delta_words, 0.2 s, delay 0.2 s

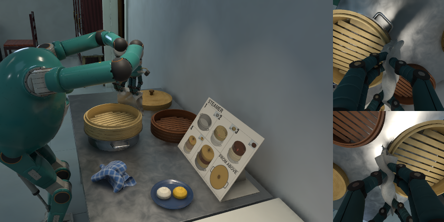R -132 524 1359, 0 100 0, -50 0 -87, 0, tips 0 -10 147, 12 5 148, -12 7 148. L -220 528 1408, 0 100 0, 49 1 87, 0, tips 0 10 146, 12 -7 148, -12 -6 148. Base. Camera 764, 2 42 91, 100 -6 0

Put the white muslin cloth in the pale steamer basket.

R left 32 down 23 near 55 tipnear 2 tipleft 1t500520490i500483492m500483492 L left 31 down 23 near 56 tipnear 2 tipleft 1t500481491i500513494m500516492 B500500500
